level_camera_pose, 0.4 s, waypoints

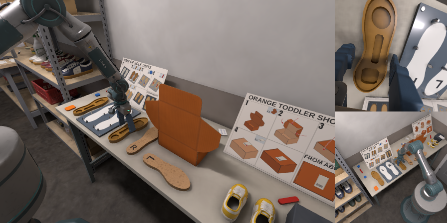R -249 579 765, -9 99 7, -74 -11 66, 80. Base. Camera 613, 0 54 84, 100 -1 0
R438645441491599507426489566080 B500500500

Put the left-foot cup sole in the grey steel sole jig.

R439648440
